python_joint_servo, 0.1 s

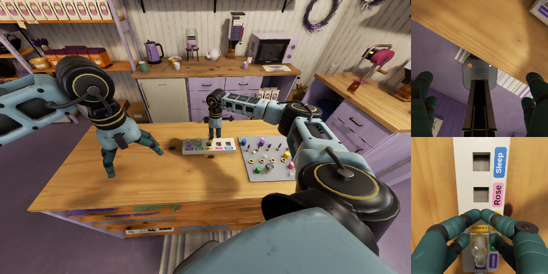R joints 68 57 -77 81 -101 83 53, 517 -356 106, 0 -1 -100, -86 50 0, 0, tips 19 -5 131, 19 8 131, -19 20 131, -19 -20 131. L joints 104 18 -86 96 -76 97 -10, 409 8 313, 0 0 -100, 0 -100 0, 112, tips 19 66 131, 19 -66 131, -19 -66 131, -19 66 131. Torso joints 834. Head -33 47. Camera 113 -37 637, 57 -37 -73, -54 -84 0
right.servo_j([1.187, 0.996, -1.337, 1.408, -1.762, 1.451, 0.927])
right.gripper.move(0.000)
right.move_thumb(0.019, -0.005, 0.131)
right.move_index(0.019, 0.008, 0.131)
right.move_middle(-0.019, 0.020, 0.131)
right.move_ring(-0.019, -0.020, 0.131)
left.servo_j([1.811, 0.311, -1.502, 1.679, -1.327, 1.690, -0.181])
left.gripper.move(0.112)
left.move_thumb(0.019, 0.066, 0.131)
left.move_index(0.019, -0.066, 0.131)
left.move_middle(-0.019, -0.066, 0.131)
left.move_ring(-0.019, 0.066, 0.131)
torso.move(0.834)
head.move(-0.575, 0.821)

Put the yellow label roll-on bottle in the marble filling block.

right.servo_j([1.182, 0.975, -1.337, 1.396, -1.763, 1.444, 0.945])
right.move_thumb(0.019, -0.002, 0.129)
right.move_index(0.019, 0.005, 0.129)
right.move_middle(-0.019, 0.014, 0.129)
right.move_ring(-0.019, -0.014, 0.130)
left.servo_j([1.811, 0.311, -1.502, 1.680, -1.327, 1.690, -0.180])
